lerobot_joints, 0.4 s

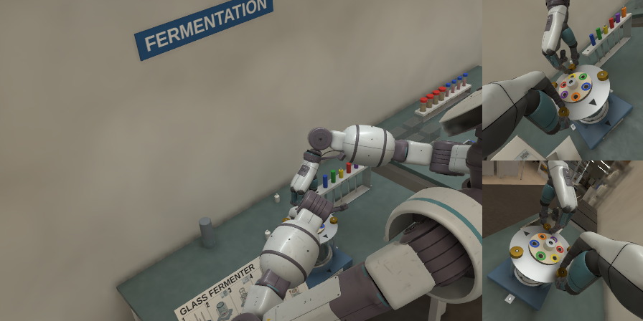R joints 65 29 -53 88 85 -79 -50, 677 -17 208, -1 1 -100, -10 99 1, 10, tips 21 36 153, 24 79 155, 8 55 92. L joints 54 48 -59 130 30 -81 53, 559 103 209, 2 2 -100, -97 26 -1, 10, tips 21 -37 153, 23 -80 155, 9 -55 92. Torso joints 543. Base. Camera -386 929 1378, 70 -46 -55, -61 -78 -12
{"right_j1.pos": 65.1, "right_j2.pos": 28.9, "right_j3.pos": -53.0, "right_j4.pos": 88.5, "right_j5.pos": 85.5, "right_j6.pos": -78.9, "right_j7.pos": -50.5, "right_grip.pos": 9, "right_thumb_x.pos": 21.1, "right_thumb_y.pos": 36.4, "right_thumb_z.pos": 153.1, "right_index_x.pos": 23.5, "right_index_y.pos": 79.5, "right_index_z.pos": 154.7, "right_middle_x.pos": 8.3, "right_middle_y.pos": 54.5, "right_middle_z.pos": 92.1, "left_j1.pos": 54.3, "left_j2.pos": 47.9, "left_j3.pos": -58.8, "left_j4.pos": 129.6, "left_j5.pos": 30.2, "left_j6.pos": -80.8, "left_j7.pos": 53.4, "left_grip.pos": 9, "left_thumb_x.pos": 21.4, "left_thumb_y.pos": -36.8, "left_thumb_z.pos": 153.0, "left_index_x.pos": 23.1, "left_index_y.pos": -80.3, "left_index_z.pos": 154.6, "left_middle_x.pos": 8.9, "left_middle_y.pos": -54.7, "left_middle_z.pos": 92.2, "t1.pos": 542.7, "forward.pos": 0.0, "left.pos": 0.0, "turn_left.pos": 0.0}

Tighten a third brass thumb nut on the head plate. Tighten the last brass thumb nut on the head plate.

{"right_j1.pos": 56.4, "right_j2.pos": 31.7, "right_j3.pos": -48.0, "right_j4.pos": 103.6, "right_j5.pos": 56.4, "right_j6.pos": -70.7, "right_j7.pos": -3.8, "right_grip.pos": 0, "right_thumb_x.pos": 24.7, "right_thumb_y.pos": 64.0, "right_thumb_z.pos": 143.4, "right_index_x.pos": 27.8, "right_index_y.pos": 52.8, "right_index_z.pos": 144.4, "right_middle_x.pos": 8.3, "right_middle_y.pos": 54.7, "right_middle_z.pos": 85.0, "left_j1.pos": 61.0, "left_j2.pos": 53.8, "left_j3.pos": -62.3, "left_j4.pos": 121.6, "left_j5.pos": 62.6, "left_j6.pos": -58.3, "left_j7.pos": 5.5, "left_grip.pos": 0, "left_thumb_x.pos": 25.6, "left_thumb_y.pos": -73.6, "left_thumb_z.pos": 137.7, "left_index_x.pos": 30.0, "left_index_y.pos": -43.3, "left_index_z.pos": 138.2, "left_middle_x.pos": 8.9, "left_middle_y.pos": -54.3, "left_middle_z.pos": 85.6, "t1.pos": 542.9, "forward.pos": 0.0, "left.pos": -0.1, "turn_left.pos": 0.0}
